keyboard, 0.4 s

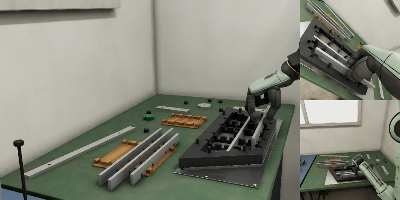R 334 340 1023, 0 99 10, -89 -4 46, 3, tips 20 44 148, 31 66 150, 8 66 150, -14 52 67. Base. Camera 417, -1 25 97, 100 4 0

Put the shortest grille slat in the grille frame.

> a3 f5 s6 q3 x3 thumb 1 0 0
